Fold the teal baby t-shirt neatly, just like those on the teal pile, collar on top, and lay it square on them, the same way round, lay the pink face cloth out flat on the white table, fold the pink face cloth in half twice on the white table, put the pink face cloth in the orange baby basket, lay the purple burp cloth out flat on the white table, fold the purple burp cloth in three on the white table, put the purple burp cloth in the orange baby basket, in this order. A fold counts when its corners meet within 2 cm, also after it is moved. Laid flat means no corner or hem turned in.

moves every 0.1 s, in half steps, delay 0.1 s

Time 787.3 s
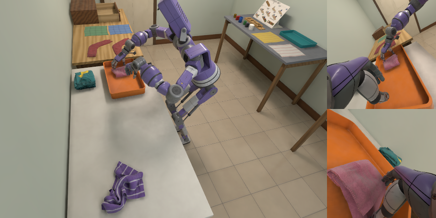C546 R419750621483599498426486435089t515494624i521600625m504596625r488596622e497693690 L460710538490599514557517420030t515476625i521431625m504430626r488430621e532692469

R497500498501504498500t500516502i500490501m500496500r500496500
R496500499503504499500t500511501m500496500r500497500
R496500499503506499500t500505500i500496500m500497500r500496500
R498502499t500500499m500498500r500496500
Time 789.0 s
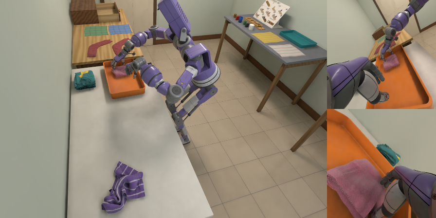C546 R418751620485599501421488439075t515502625i521592626m504592626r488588622e495695688 L460710538490599514557517420030t515476625i521431625m504430626r488430621e532692469

R500502500i500509499r500512499
R500502500500502500500i500508498m500504500
Ri500503499
Ri500501500
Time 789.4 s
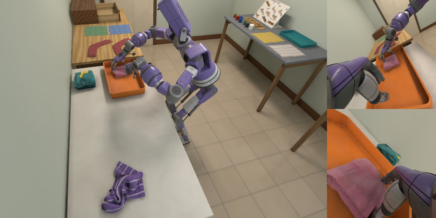C546 R418751620485599501421488440096t515491624i521603625m504603625r488603622e495695688 L460710538490599514557517420030t515476625i521431625m504430626r488430621e532692469

hold
hold
R500502500
hold
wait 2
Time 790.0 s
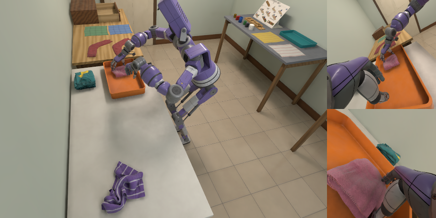C546 R418751620485599501421488440096t515490624i521603625m504604626r488604622e495695688 L460710538490599514557517420030t515476625i521431625m504430626r488430621e532692469

hold
R500496500t500508501i500494501m500495500r500494500
R500490500t500514501i500488501m500489500r500489500
R500484500t500513500i500488500m500489500r500488500
R500482500t500510500i500491500m500489500r500488500
R500480500t500503500i500498500m500495500r500495500
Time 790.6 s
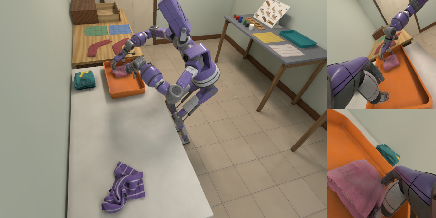C546 R418750620485599501421488440075t515503625i521592626m504594626r488594622e495694688 L460710538490599514557517420030t515476625i521431625m504430626r488430621e532692469

R500478500499498502500t500503500i500497500m500495500r500496500
R503478499499492502500m500496500
R504478501496488502500
R508480498496480499500i500501500m500499500r500497500
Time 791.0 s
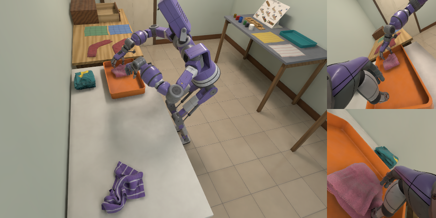C546 R418745620484599501422488438065t515507624i521588626m504587626r488587622e496693689 L460710538490599514557517420030t515476625i521431625m504430626r488430621e532692469

R513482499494474498500t501512500i500495500m500497500r500496500
R513484499493472500500t500501500i500499500m500500499r499500500
R512486500493474500500t500505500i500498500m500497500r500498500
R510492499494478498500t500494500i500501500m500501500r500502500
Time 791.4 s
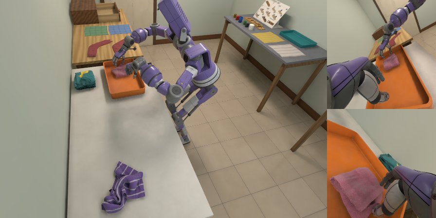C546 R420741620484599494434485427055t515514625i521585626m504584625r488584622e497690691 L460710538490599514557517420030t515476625i521431625m504430626r488430621e532692469

R508496498497484498500t500496500
R503498499498492499500m500502500
hold
hold
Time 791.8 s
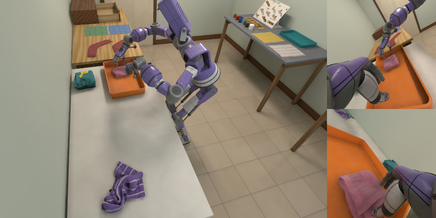C546 R422740619486598489443483420061t515509625i521585626m504585625r488585622e498690691 L460710538490599514557517420030t515476625i521431625m504430626r488430621e532692469

hold
hold
R502498497500496500500t500501500m500499500r500499500 L501500503
R504496491501492498500t500506500i500498500m500498500 L499500504
R504494486503486495500t500501500i500501500m500499500 L500502507
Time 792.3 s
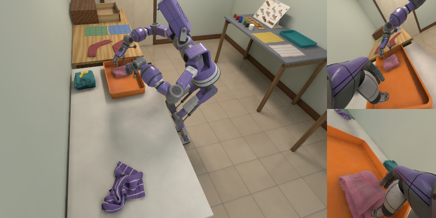C546 R422740619486598489444483419061t515509625i521585626m504585625r488585622e498690691 L460710538490599514557517420030t515476625i521431625m504430626r488430621e532692470

R506492480506482494500t500505500i500498500m500498500 L501504510498498499500
R506492476507478493500t500497500i500500499m500501500 L503506514
R507492474507476493500i500499500m500501500 L504506517498498499500
R507494474509476494500t500497500m500501500e468504472 L502508518498498499500
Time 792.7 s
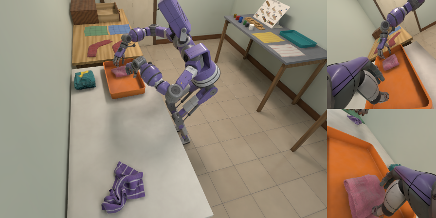C546 R424738615492599492455489411057t515511625i521584625m504584625r488585622e494691688 L461711541490599513558516420030t515476625i521431625m504430626r488430621e531693470

R507494474510476492500e470500473 L503510521497498498500
R507496474512476493500 L503512521
R509498475510474495500 L503512521498498499500
R508498477510474495500 L503512521498498499500
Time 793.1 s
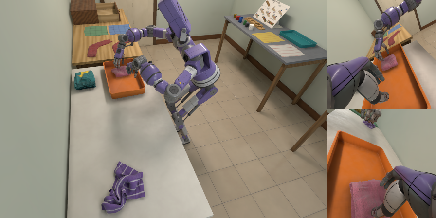C546 R426737610498600498471498404060t515510625i521584626m504585625r488585622e488692682 L461713545492599511560514421030t515476625i521431625m504430626r488430621e529693472

R508498477510476495500 L506512523497498498500
R508498477512476496500 L506514523497498498500
R508500477513476499500 L504514524498498499500
R507502478513476499500 L504514524499498497500
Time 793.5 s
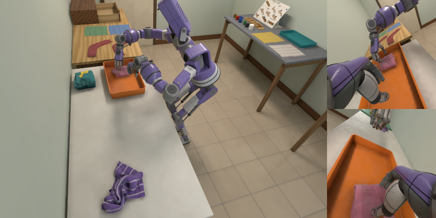C546 R427737605500600506489506401060t515510625i521584626m504585625r488585622e482693676 L462716549493599509561511422030t515476625i521431625m504430626r488430621e527694473

R507502478513476499500 L505516525498498496500
R509506479512476500500 L506518528497498498500
R509510479513476502500 L508520529497498498500
R510516480513476502500 L509522530497496498500
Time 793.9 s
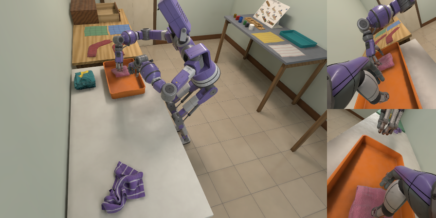C546 R429738601499599515507515401060t515510625i521584626m504585625r488585622e477693669 L463719555494600507562509422030t515476625i521431625m504430626r488430621e524695476

R508518481513478502500 L509524530
R508520484512480503500 L509522530498498499500
R507518485511482502500 L507520526497498498500
R507514490508486503500 L506516520
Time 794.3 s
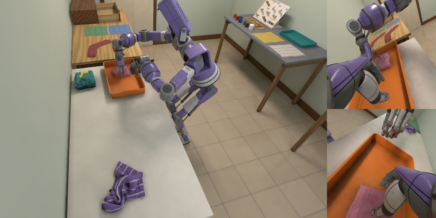C546 R431742598494597524521524405060t515510625i521584626m504585625r488585622e474694663 L465724561496600505564507423030t515476625i521431625m504430626r488430621e521698479

R503510495506490502500 L503512514498498499500
R502506497
hold
hold
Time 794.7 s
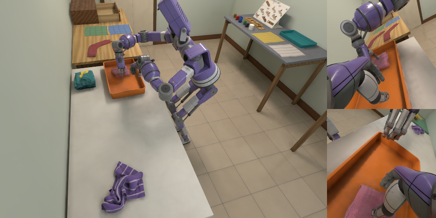C546 R431743597492596527527528408060t515510625i521584626m504585625r488585622e473694660 L466726563496600504565505424030t515476625i521431625m504430626r488430621e520699481

R499502502
R499504504
R498508506
R498510506
R497514508
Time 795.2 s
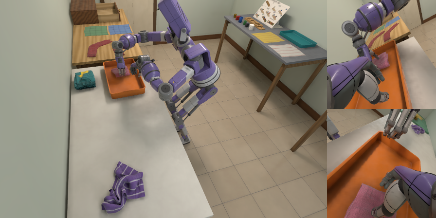C546 R431744597492596526527528408060t515510625i521584626m504585625r488585622e473695661 L466726563496600504565505424030t515476625i521431625m504430626r488430621e520699481

R497514508
R498516503
R499516502
R500516500
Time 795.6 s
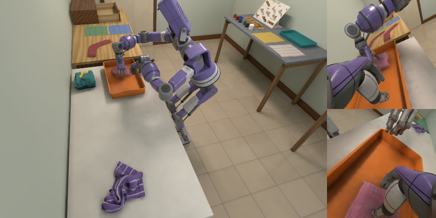C546 R430748598492596526527528408060t515510625i521584626m504585625r488585622e474696661 L466726563496600504565505424030t515476625i521431625m504430626r488430621e520699481

R500512500
R500510500
R500506500
R500504500
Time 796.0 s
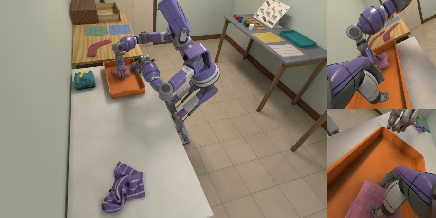C546 R430750599492596526527528408060t515510625i521584626m504585625r488585622e474697661 L466726563496600504565505424030t515476625i521431625m504430626r488430621e520699481

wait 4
R500502500
R499504502
hold
R499504502
hold
